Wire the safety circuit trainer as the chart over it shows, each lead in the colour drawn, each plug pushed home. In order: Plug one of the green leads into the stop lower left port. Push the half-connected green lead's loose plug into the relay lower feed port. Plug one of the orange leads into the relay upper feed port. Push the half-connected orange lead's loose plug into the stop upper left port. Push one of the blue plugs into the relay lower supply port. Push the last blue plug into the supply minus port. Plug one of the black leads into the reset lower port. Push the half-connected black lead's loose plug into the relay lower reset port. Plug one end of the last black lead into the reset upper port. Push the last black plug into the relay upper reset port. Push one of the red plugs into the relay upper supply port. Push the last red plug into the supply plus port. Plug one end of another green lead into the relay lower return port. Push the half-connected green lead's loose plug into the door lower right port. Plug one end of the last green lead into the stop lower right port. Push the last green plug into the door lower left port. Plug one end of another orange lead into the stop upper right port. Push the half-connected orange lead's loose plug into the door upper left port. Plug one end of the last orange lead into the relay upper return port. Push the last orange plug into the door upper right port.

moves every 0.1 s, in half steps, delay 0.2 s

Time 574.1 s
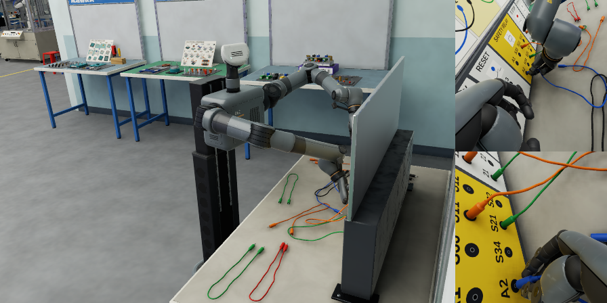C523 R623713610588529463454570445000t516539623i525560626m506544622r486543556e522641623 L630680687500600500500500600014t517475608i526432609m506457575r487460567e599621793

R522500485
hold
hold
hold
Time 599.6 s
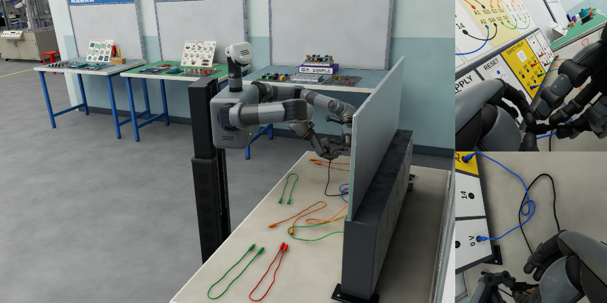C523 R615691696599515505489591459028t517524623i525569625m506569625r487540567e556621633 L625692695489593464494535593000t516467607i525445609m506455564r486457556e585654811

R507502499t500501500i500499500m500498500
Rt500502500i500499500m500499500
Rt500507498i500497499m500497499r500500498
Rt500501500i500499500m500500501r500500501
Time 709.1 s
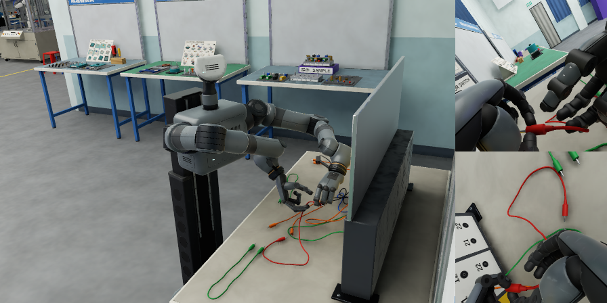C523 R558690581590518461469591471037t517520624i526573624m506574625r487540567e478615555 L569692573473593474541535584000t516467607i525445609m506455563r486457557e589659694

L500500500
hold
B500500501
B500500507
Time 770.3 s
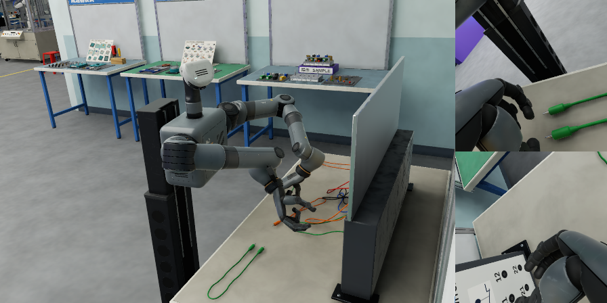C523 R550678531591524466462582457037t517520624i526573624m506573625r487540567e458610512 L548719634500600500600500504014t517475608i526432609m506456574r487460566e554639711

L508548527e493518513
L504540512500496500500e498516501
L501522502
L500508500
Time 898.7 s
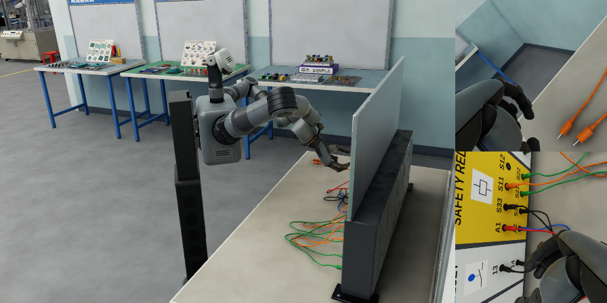C523 R609678639596524515488582444037t517520624i526573625m506574625r487541567e538597585 L591704749501600500428500430014t518475607i526433609m506456575r487460567e519638801

L499540486502464499500
L499520493500480500500
hold
hold
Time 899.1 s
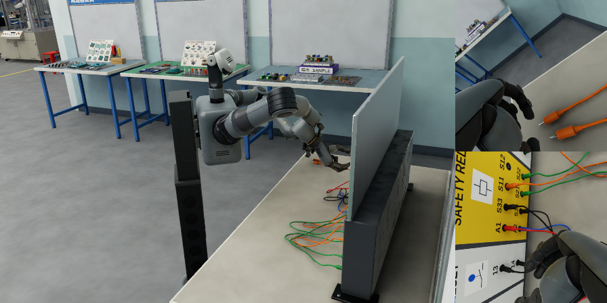C523 R609678639596524515488582444037t517520624i526573625m506574625r487541567e538597585 L591718744500600500465501406014t518475607i526433609m506456575r487460567e530649792

L500500500
L500498500
L502486499e501486502
L502478499
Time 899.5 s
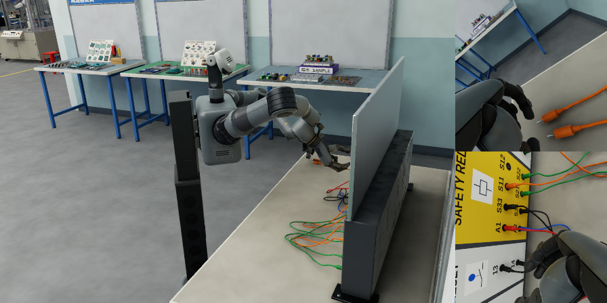C523 R609678639596524515488582444037t517520624i526573625m506574625r487541567e538597585 L591719744500600500468500405014t518475607i526433609m506456575r487460567e531650791

L502494499
L500516500
L501518502
L501508502500502500500
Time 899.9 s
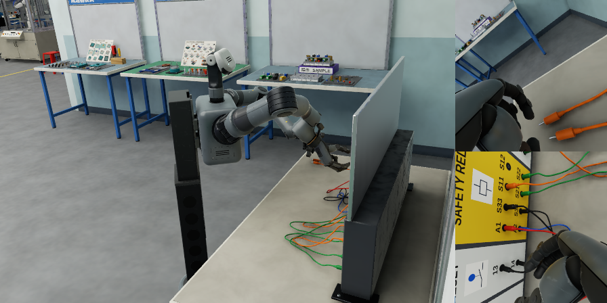C523 R609678639596524515488582444037t517520624i526573625m506574625r487541567e538597586 L591717743500600500468500405014t518475607i526433609m506456575r487460567e531648791

hold
hold
L499500498
hold
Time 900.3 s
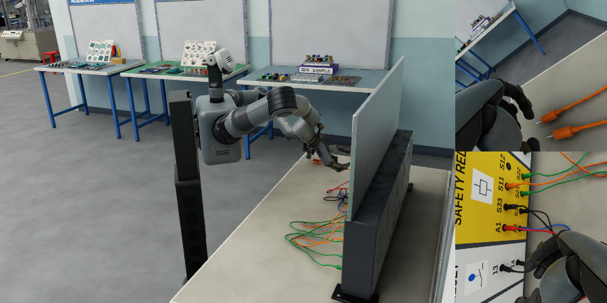C523 R609678639596524515488582444037t517520624i526573625m506574625r487541567e538597586 L592719744500600500467500406014t518475607i526433609m506456575r487460567e531649791

L508512494
L522532483500498500500
L525546477
L516546485
L505530496
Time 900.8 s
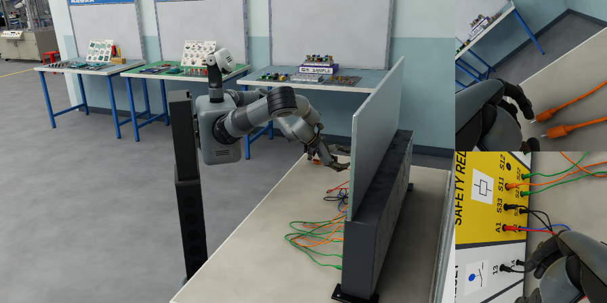C523 R609678639596524515488582444037t517520624i526573625m506574625r487541567e538597586 L594722742500600500467500405014t518475607i526433609m506456575r487460567e533651789

L496520501
L497520502i500498502
Li500498503
Li500497504
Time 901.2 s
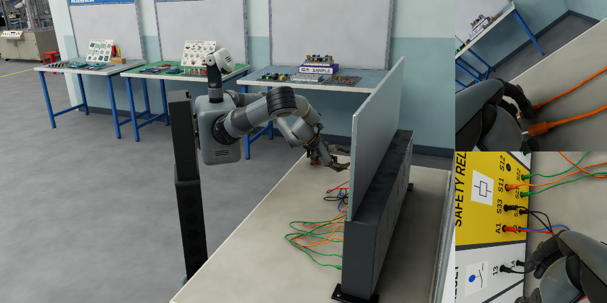C523 R608677639596524515489582444037t517520624i526573625m506574625r487541567e538597586 L596726739502600501468502405013t518475607i526434607m506456575r487460567e535654785

Lt500498500i500500503
Lt500496500i500502502
Lt500496500i500503501
Lt500496500i500503501
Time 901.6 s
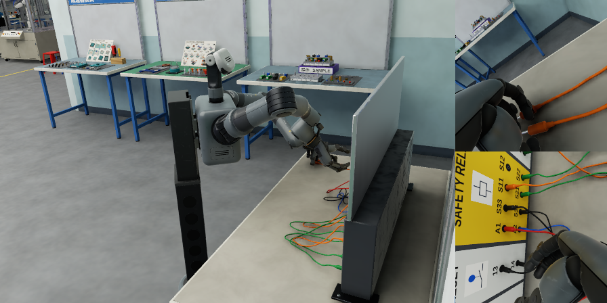C523 R608678639596524515489582444037t517520624i526573625m506574625r487541567e538597586 L596726739502600502468502405012t518474607i526435608m506456575r487460567e535655785

Li500503501
Lt500498500
Lt500498500i500503501
Lt500498500
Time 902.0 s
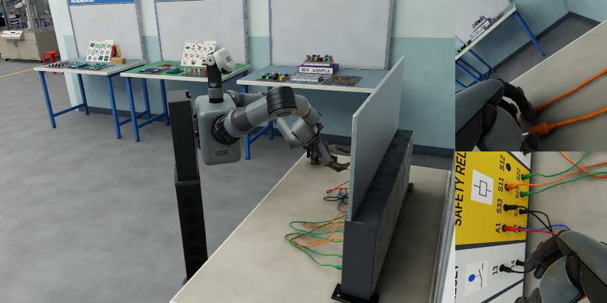C523 R609678639596524515489582444037t517520624i526573625m506574625r487541567e538597586 L596726740502600502468503405006t518470607i525438607m506456575r487460567e535654785

Lt500497500i500503501
Lt500497500i500503501
Lt500497500i500503501
Lt500497500i500504501
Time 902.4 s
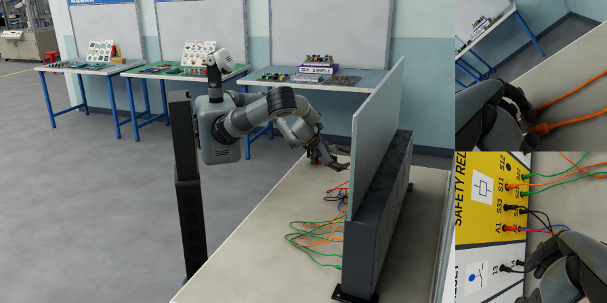C523 R609678639596524515489582444037t517520624i526573625m506574625r487541567e538597586 L596726740502600502468503405002t518467607i525439608m506456575r487460567e535654785

Lt500497500
Lt500497500
Lt500497500i500505500
Lt500500499i500502499
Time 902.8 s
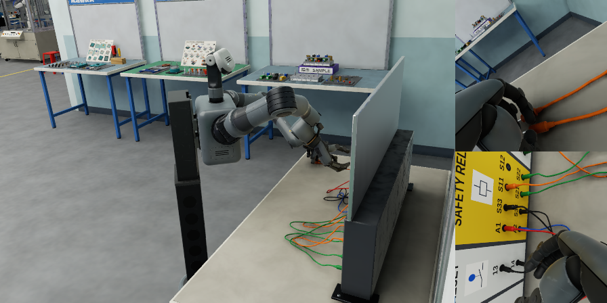C523 R609677639596524515489582444037t517520624i526573625m506574625r487541567e538597586 L596726740503600502468503405000t518463608i525440609m506456575r487460567e535654785

Lt501497497i500505497m500500498r500500498
Lt501493496i499508496m500500497r500500497
hold
Lt500497499i500504500m500500497r500500497
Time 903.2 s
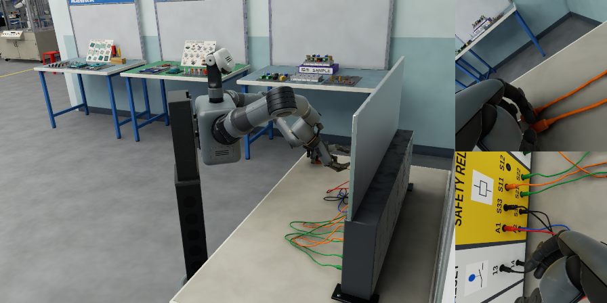C523 R609678639596524515489582444037t517520624i526573625m506574625r487541567e538597586 L596726740502600502468503405000t518462606i525441607m506456574r487460566e535654785

Lt500499499i500501501m500500497r500500497
Lt500498500i500499503m500500497
Lt500498499m500500497r500499498
R505502503 Lt501497499i500500503
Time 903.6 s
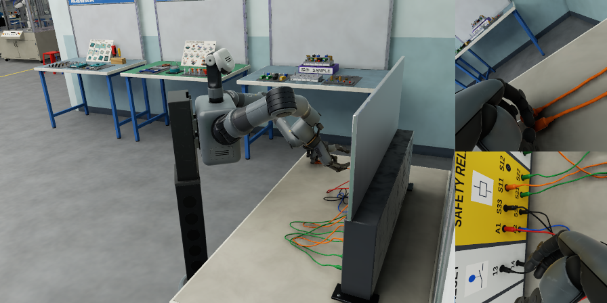C523 R608677639596524515489582444037t517520624i526573625m506574625r487541567e538597585 L596726740502600501468502405000t517461606i525446604m506456570r487460562e535654785

R502504509 L498512504t501496498i500500502m500500498r500499499
R496506521501498502500 L498502504t501495498i500501502r500499499
R490506536503494500500 L500484500498506504500t501494497i500501501m500500498r500499498e499480508
R482506548503492500500 L501464494498518504500t501494497i500502500
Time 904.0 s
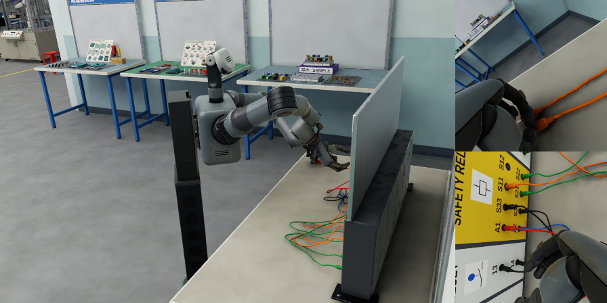C523 R608678639596524515489582444037t517520624i526573625m506574625r487541567e539597586 L596726740502600501468501405000t518461607i525447605m506456567r487459560e535654786

R477506554504492499500 L503448485498534501500t501495498
R474508554506492501500 L507440477500550500500i500503499m500499499
R475508556506490501500e523492535 L508444471500562500500t500499502i500502503m500500509r500502508
R477508554506490501500 L509448470500566500500
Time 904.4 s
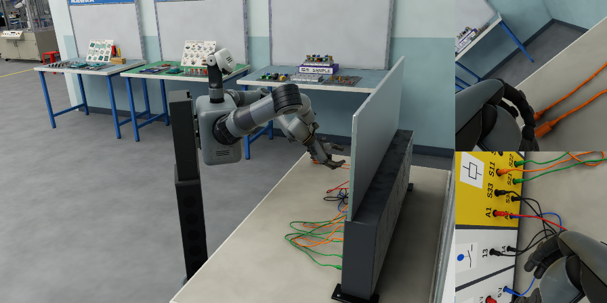C523 R605679650595523521492584446037t517520624i526573625m506574625r487541567e543596591 L596718737500600500451500413000t518458606i525447606m506456566r487458558e534649788

R477508554504490499500 L509454470498566501500i500503502
R475510556504490499500 L509456470497566500500t501496498i500503498m500500502e474462526
R481508546504492502500 L507466477499554498500i500502498m500500498r500500498
L503482488m500500497r500500497
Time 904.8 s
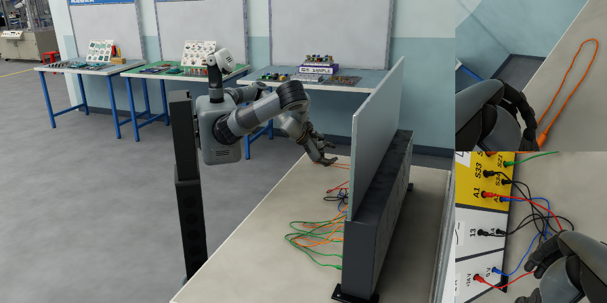C523 R600681662593522529496585448037t517520624i526573625m506574625r487541567e548596598 L598707731500600500416500446000t517459609i524448609m506456574r487460566e530642793

R498500504 L502496496500506500500m500500497r500500497
Lm500500497r500500497
Lr500499498
R500500500 L498500501t500497498m500500498
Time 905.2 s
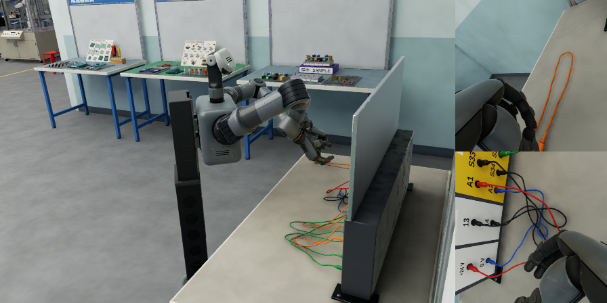C523 R598681667592523531496586449037t517520624i526573625m506574625r487541567e550596602 L599704729501600500407501462000t517459608i524448608m506456571r487460563e528638795

hold
Li500501499
hold
R503498485500502500500 Lt500500499i500499500m500500501
